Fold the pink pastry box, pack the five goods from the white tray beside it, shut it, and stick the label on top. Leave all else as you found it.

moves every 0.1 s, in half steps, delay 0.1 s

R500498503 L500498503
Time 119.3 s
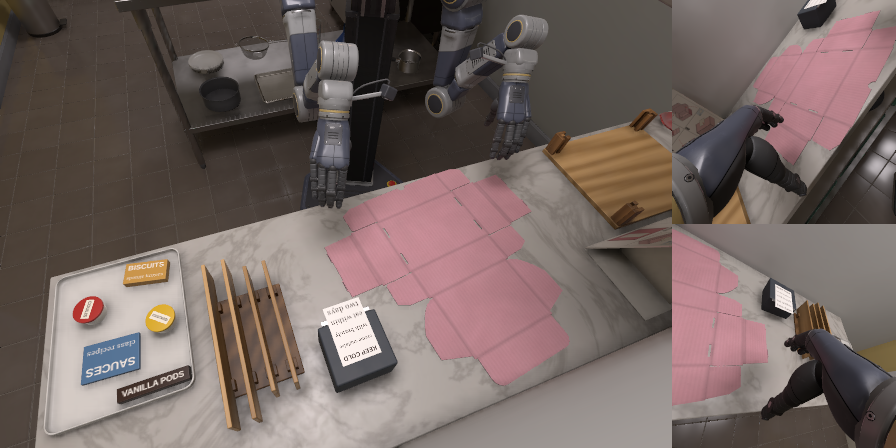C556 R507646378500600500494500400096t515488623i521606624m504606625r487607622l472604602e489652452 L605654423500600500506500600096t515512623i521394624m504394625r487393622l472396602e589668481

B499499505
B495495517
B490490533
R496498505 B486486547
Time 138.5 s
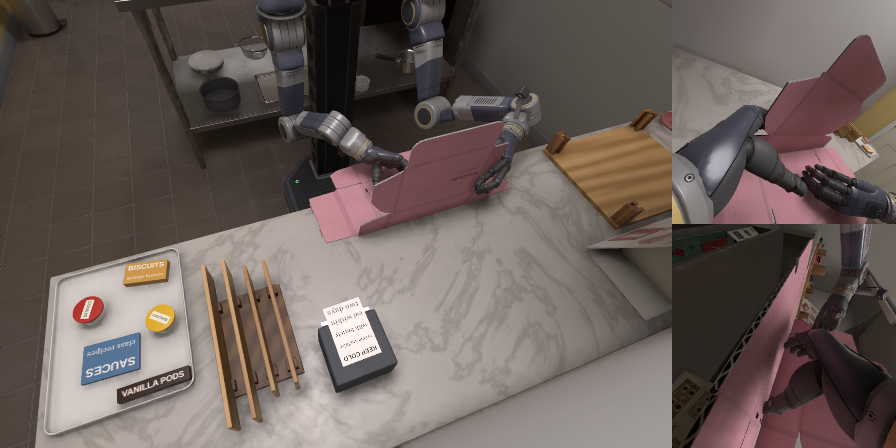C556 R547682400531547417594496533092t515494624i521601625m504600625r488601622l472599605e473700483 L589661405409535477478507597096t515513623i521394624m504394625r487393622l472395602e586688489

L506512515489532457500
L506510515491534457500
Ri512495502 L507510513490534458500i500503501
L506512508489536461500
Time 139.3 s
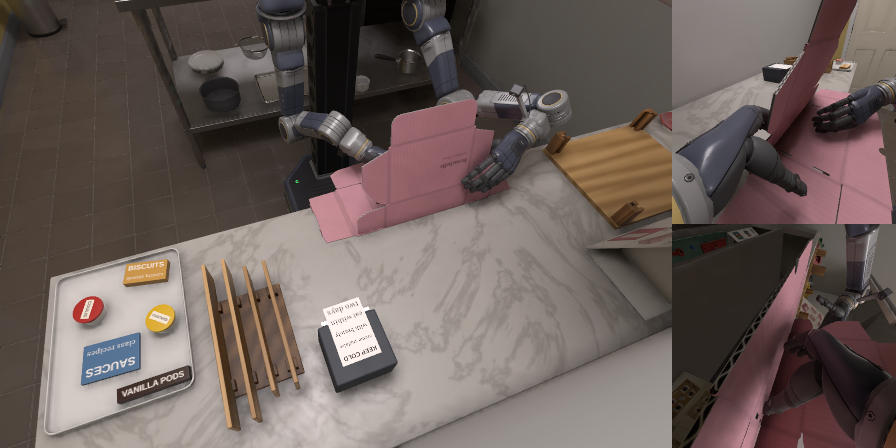C556 R547682400531547418594496533092t515493624i521600625m504600625r488601622l472599605e473700483 L593668410438578507536521591096t515512623i521391623m504394625r487393622l472395602e599676481

L504522495497546472500i500506502
Rt504502500 L501524492503548473500i500506502
Ri513494501 L500522493507544475500
L499514496506528484500
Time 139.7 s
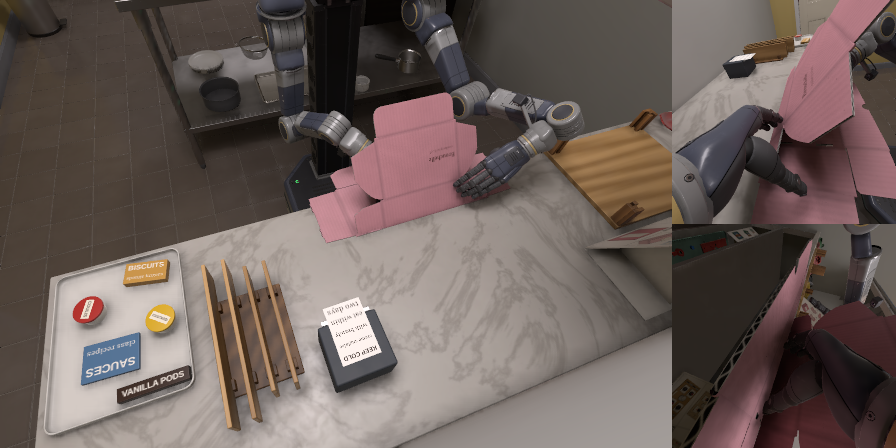C556 R547682400531547418594496533092t515494625i521600625m504600625r488601622l472599605e473700483 L595673409464590525572510568096t515512623i521395624m504394625r487393622l472395602e604664474

Li501504501
hold
hold
Ri512494502
L500502500501496502500i500506502
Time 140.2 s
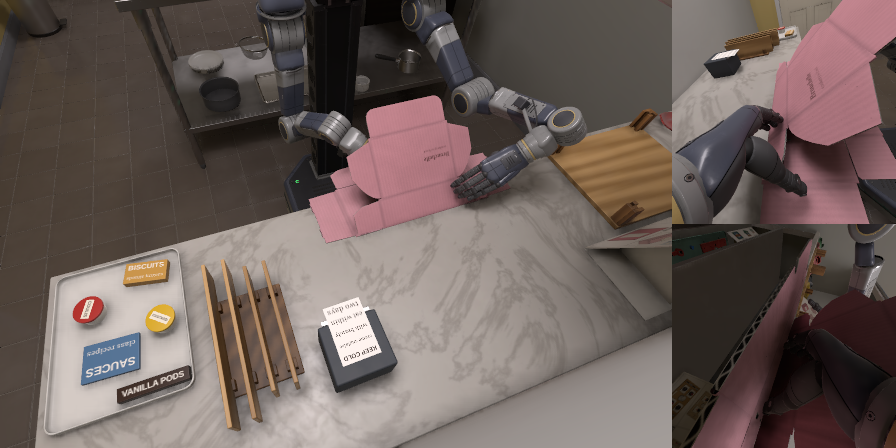C556 R547682400531547418594496533092t515493624i521601625m504600625r488601622l472599605e473700483 L595674409470591529578506562096t515513623i521395624m504394625r487393622l472395602e605659471

L500496497504478509500i500507502
Ri512493501 L503488493508458519500i500508502
L505484489512452523500
L507482485516452526500i499506502
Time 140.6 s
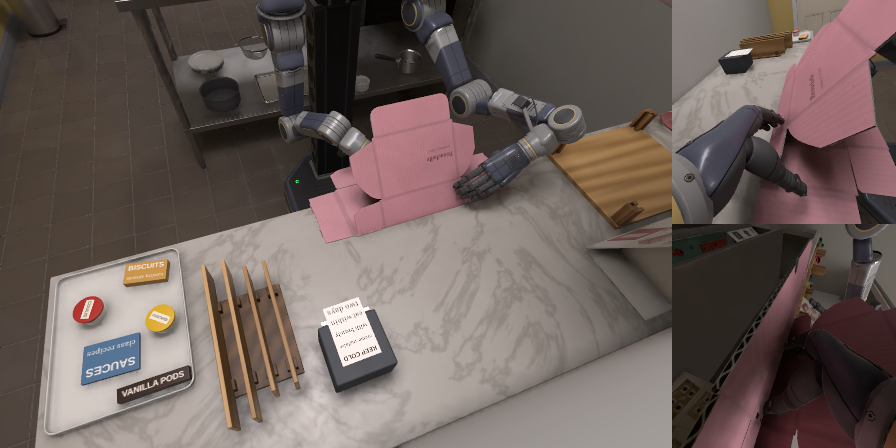C556 R547682400531547418594496533092t515494624i521600626m504600625r488601622l472599605e473700483 L595673408459587527567509574096t515513623i521399625m504394625r487393622l472395602e604663473

L508484480520454528500i499505501
L509488471523458528500
L514494458527464530500i500502500
Ri512494501 L518498450524470530500i500501500
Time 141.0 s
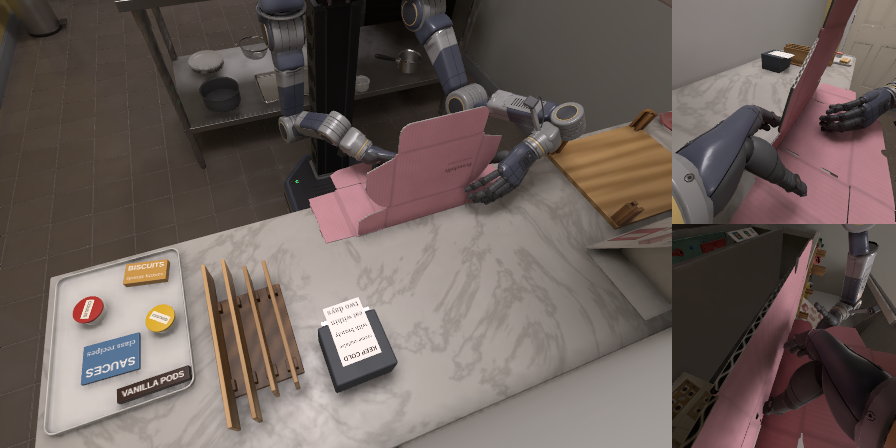C556 R547682400531547418594495533092t515494624i521600626m504600625r488601622l472599605e473700483 L596669404437575520539508592096t515513623i520404627m504394625r487393622l472395602e603666475

Rt504502501 L512500465514482520500i501494499
Li501491498
L500500497i501491498
hold
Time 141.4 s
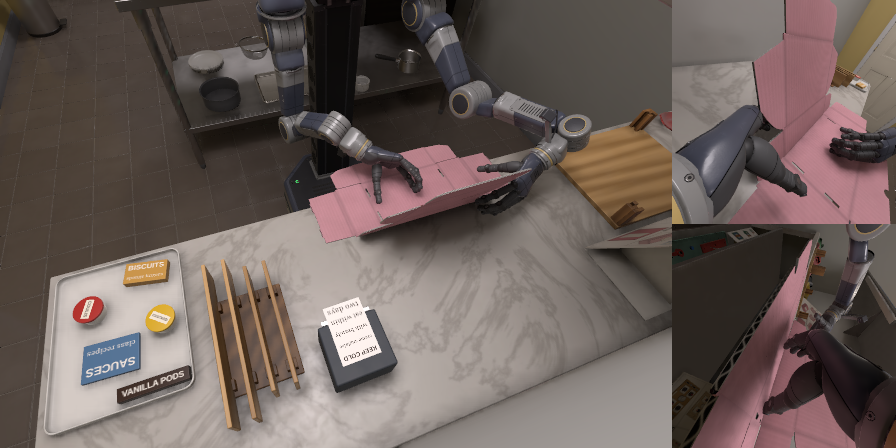C556 R547682400531547418594495533092t515494624i521600625m504600625r488601622l472599605e473700483 L598668396422560518522500598096t515513623i521400626m504394625r487393622l472395602e604662472

Li500498499
hold
hold
L500502500
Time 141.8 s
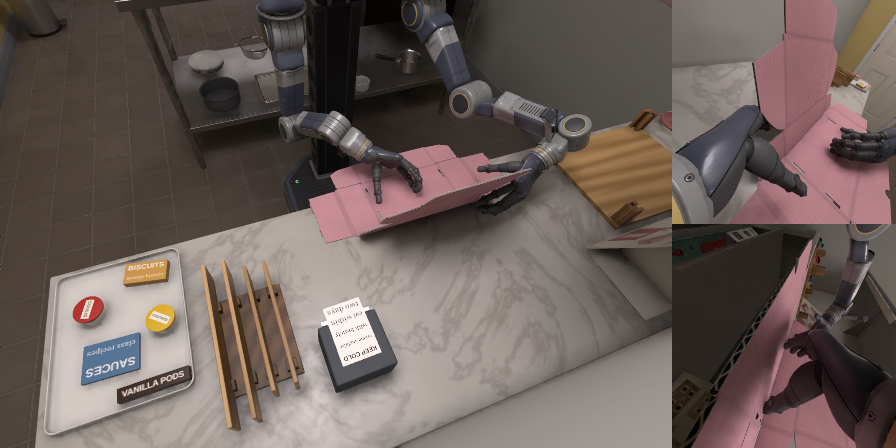C556 R547682400531547418594496533092t515494625i521600625m504600625r488601622l472599605e473700483 L598668396422560517522500598096t515513623i521397625m504394625r487393622l472395602e604662472

L502502499
hold
Rt503501500
hold
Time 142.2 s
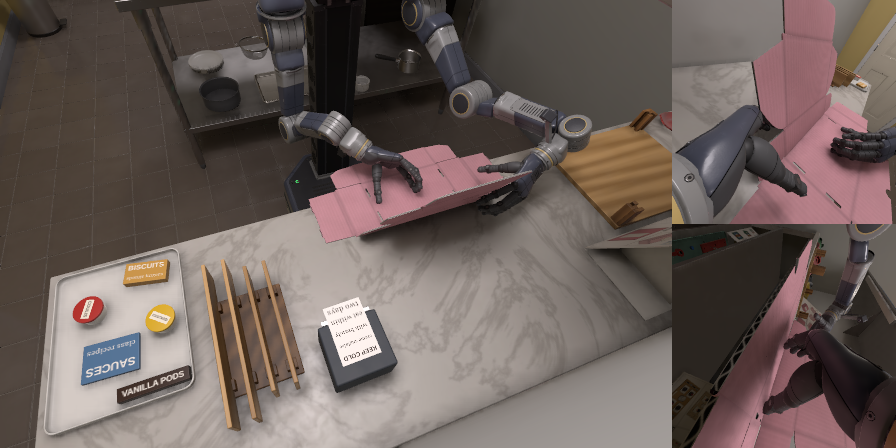C556 R547682400531547418594496533092t515494625i521600625m504600625r488601622l472599605e473700483 L598668396422560517522500598096t515513623i521399626m504394625r487393622l472395602e604661472

hold
Rt503499500i513496501m500502500r500502500l500503499 L533498508499502496500t500492502i500505500m500508500r500508500l500506503
L570496519497502490500t500488502i500509500m500512500r500512500l500509505
Rt504498500i513496501 L585494523498502487500t500489501m500511500
R500526500i513497501 L582496522497504485500t499489500i500504498m500512500r500511499l500506503
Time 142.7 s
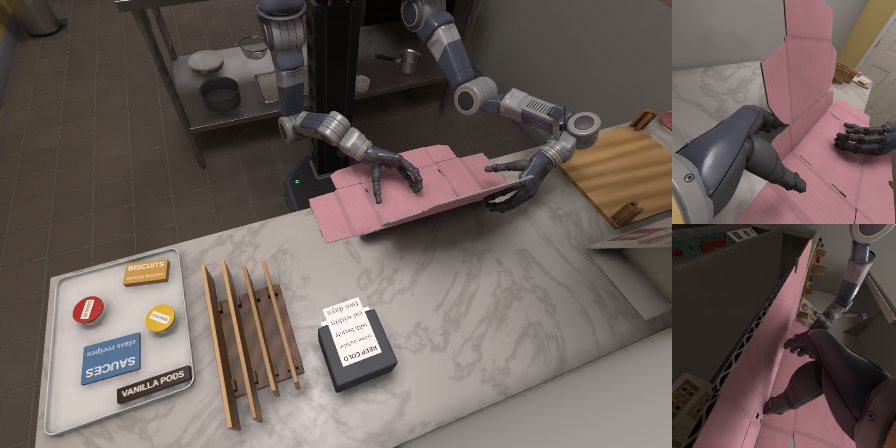C556 R547682400531547418594495533093t515493624i521600626m504601625r487602622l472601604e473700483 L606668397425563517523500597088t516506625i521405627m504401625r488401622l472400605e608658473

R502506499510500515500 L574492528490512480500t499490500i500506499m500512500r500511500l500509503
R502484496517498517500t503498499i513498500 L563490536486518473500t500490500i500510500m500512500r500511500l500511502
R503476493530498521500t501499499i511499500 L537488542480528468500t500491500i500510500m500505500r500505500
R502476489542498521500t497500500i508500499 L511486546473536463500t500498500i500504500m500504500r500505500l500505500
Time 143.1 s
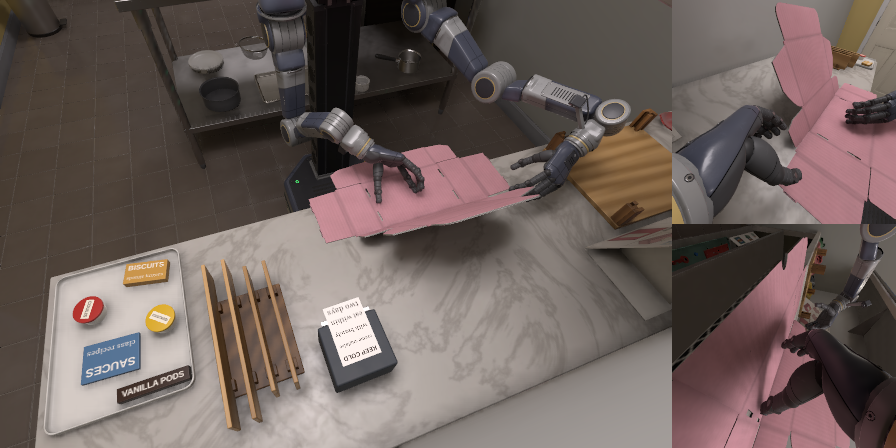C556 R548680399530553421594497533094t518492624i527599627m504602625r488602622l472602604e475699477 L623667404436575519530502595063t515493625i521414626m504416626r488414622l472412609e617648475

R503482483551500523500i504502499 L498486548472538461500t500498500i500502500
R505490479556500524500i495504499 L493488549472538461500t500500499i500501500m500501500
R506494478561500523500i490506499 L490490551472540464500t500493499i500505499m500502499e507536530
R506498481560500521500 L485492558472540464500t500499500i500501500m500501500e519538548
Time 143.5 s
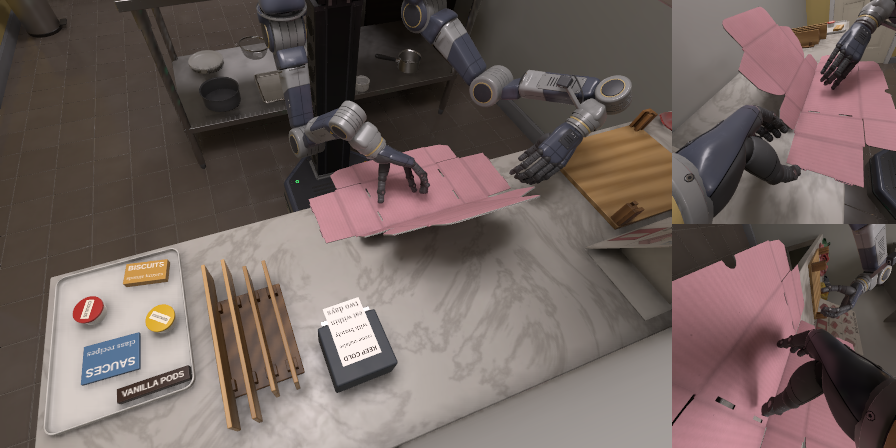C556 R549678397521578442594500534093t516491624i534596627m504602625r488602622l472602604e485689455 L625665412462591516554508584055t515489625i521419626m504419626r488419622l472417609e617654478

R506506484549500517500i493504499 L470498568470540468500t500499500e526548567
R503518488537500513500 L448504579468540476500e521558581
R501532494520500508500 L427510587470538485500e508564583
R499538498 L415512591470536492500e500562589
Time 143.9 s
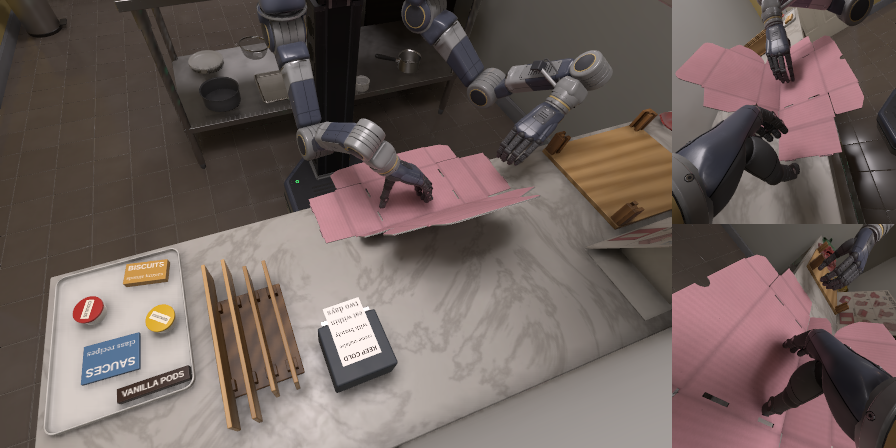C556 R550680394507598481594500534095t515492624i522602626m504602625r488602622l472602604e492676442 L620665427492600498580508559052t515486624i521420626m504420625r488419622l472417609e621665492

R496530501 L410516591471536494500e500554596
R497530500 L412522587472534495500e499546602
Ri501500500m501500501 L415534573472528495500e473554593
L417546559469522495500e436570575
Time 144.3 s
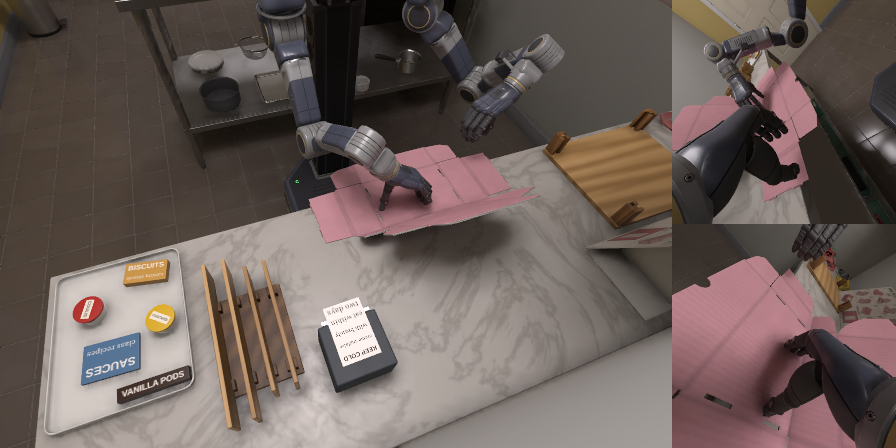C556 R550682394507598483594499534096t514491624i520602625m503602625r488602622l472602604e492676442 L604668444497598478593511536052t515486624i521420626m504420626r488419622l472417609e621677513

L421560541468516493500e401582564
L429570528469510495500
L442566515472504495500
Rt502501501 L450562506477502495500
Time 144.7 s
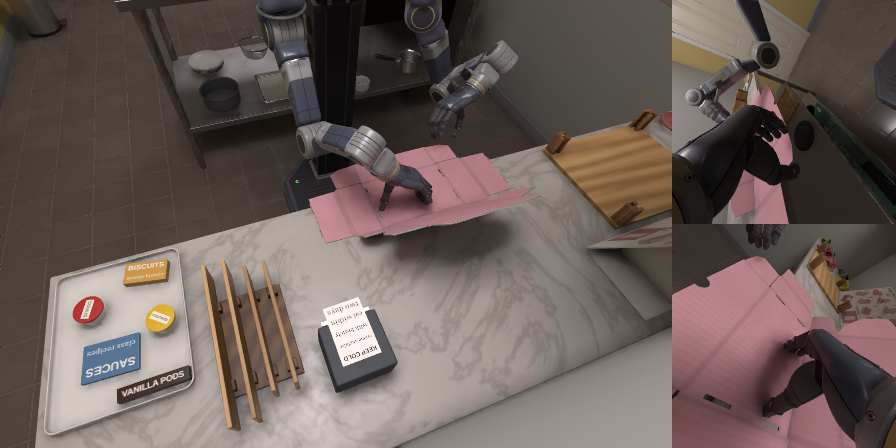C556 R550682394508598483594499534096t514491624i521601626m504602625r488602622l472602604e492676442 L585681456498589454598512518052t515486624i521420626m504420626r488419622l472417609e600694528

Ri501501499 L455560503478500494500
Rm501501501 L454556498477498495500
Rt502502500 L455554495479498495500e324484501
Ri501502499 L460544479485494496500e384476514
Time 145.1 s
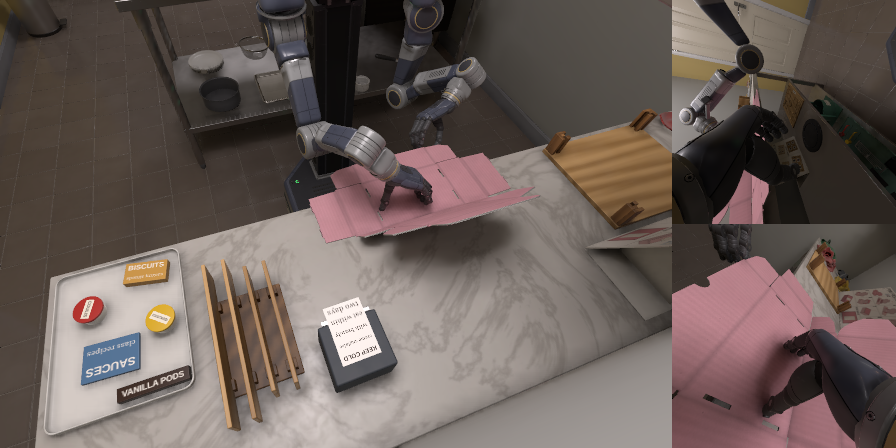C556 R550682394508598483594498534095t514491624i521601626m504601625r488602622l472602604e492676442 L576693456502578438598511516052t515486624i521420626m504420626r488420622l472417609e562700531

Rt503502501i501503498 L468528462489490495500
Ri502504498m500502501 L480502455495486496500
Rt503503501i502505498 L489480461499486496500
Ri502506497 L497462472506490498500
